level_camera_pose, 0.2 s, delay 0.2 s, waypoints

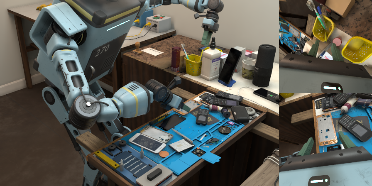R 176 736 1258, 54 64 54, 70 1 -71, 83. L 350 603 1685, -25 89 -38, 50 46 74, 40. Base. Camera 1535, 0 47 88, 100 0 0
R544684564554564554570501429083 L587651671475589462550546574040 B500500500

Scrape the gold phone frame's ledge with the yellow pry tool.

R545689564554564554570500429043 L585659668475589462550545574034
